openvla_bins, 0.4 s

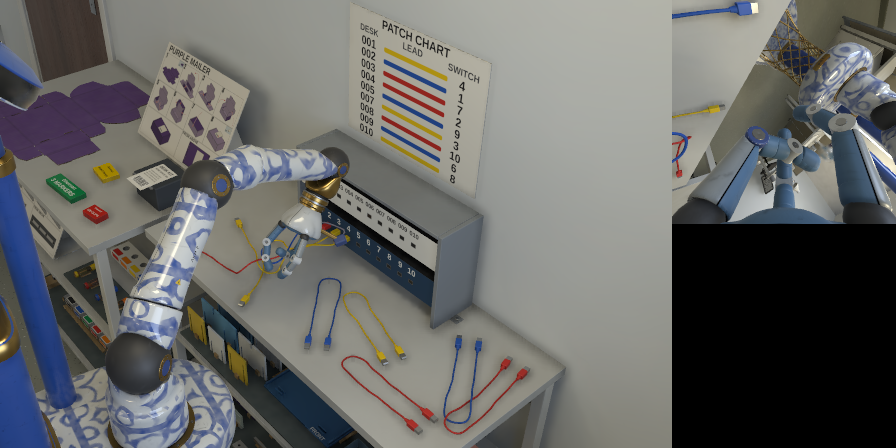R -121 97 1748, -45 89 7, -50 -19 -85, 30, tips 0 28 102, 18 10 146, -18 11 147. Base. Camera 1291, 0 -80 -59

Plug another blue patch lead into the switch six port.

169 191 130 130 58 74 55 128 128 128 128 128 128 128 128 128 128 128 128
